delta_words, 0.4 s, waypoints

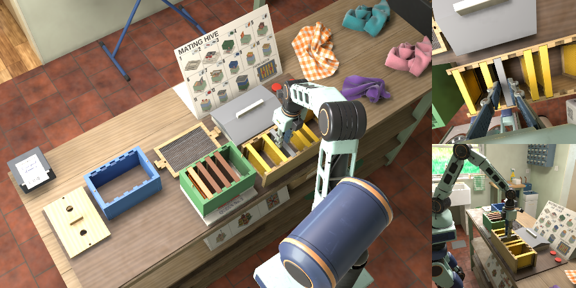R 261 1418 870, 0 100 -1, 82 1 57, 23. Base. Camera 2403, 1 86 51, 100 -2 0

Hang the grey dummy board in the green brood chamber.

R down 2 tipaway 0 close 23 B500500500
